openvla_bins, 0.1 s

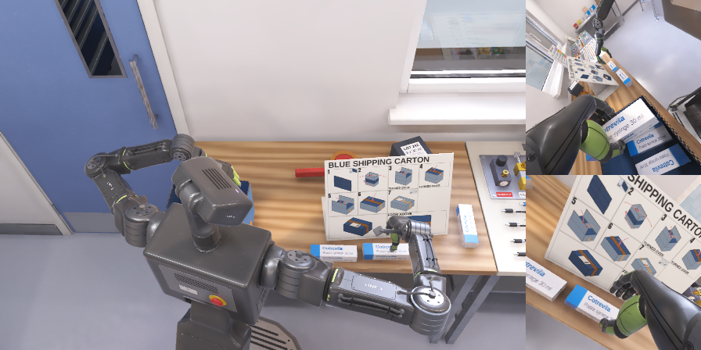R 419 213 1595, -2 66 75, 4 -75 66, 50, tips 15 14 125, 21 79 126, 4 79 125, -13 79 121, -28 81 109. L -128 56 1572, 4 61 79, -99 -6 10, 38, tips 15 -20 124, 21 -73 125, 4 -73 125, -12 -73 122, -27 -70 109. Base. Camera 2331, -7 -61 -79

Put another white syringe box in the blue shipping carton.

128 130 130 128 128 128 157 128 122 128 128 133 128 128 134 128 128 134 128 128 134 128 128 132 133 128 127 127 63 128 128 128 128 128 128 128 128 128 128 128 128 128 128 128 128 128 128
